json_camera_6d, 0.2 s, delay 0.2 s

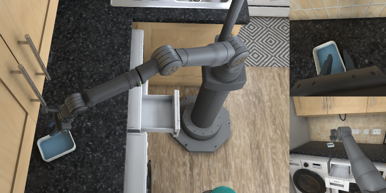R -405 143 1425, -61 51 61, -30 -86 42, 36. Camera 1427, 1 -44 -90
{"arm": {"position": [-0.405, 0.143, 1.425], "rotation": [-0.735, -0.067, -0.675, -0.304, -0.857, 0.416], "gripper": 0.036}}

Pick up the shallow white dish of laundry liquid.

{"arm": {"position": [-0.407, 0.155, 1.450], "rotation": [-0.735, -0.067, -0.674, -0.304, -0.857, 0.416], "gripper": 0.036}}
